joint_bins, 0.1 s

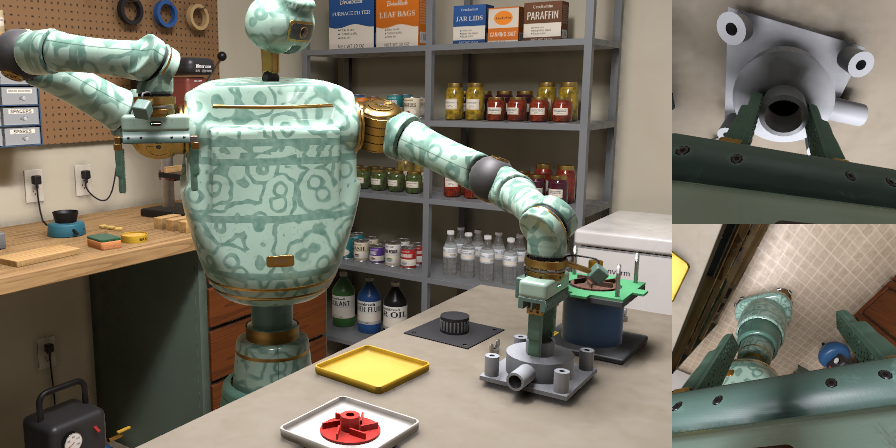R joints 145 54 -123 124 -93 101 -151, 363 -242 332, 0 0 -100, 0 -100 0, 110. L joints 71 37 -67 51 -140 102 21, 584 379 67, -1 -1 -100, 66 -75 0, 47. Torso joints 373. Base. Camera 1692 -227 493, -96 22 -18, 22 98 0

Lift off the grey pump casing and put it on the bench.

128 128 128 128 128 128 128 255 127 127 128 126 128 127 127 82 128 128 128 128
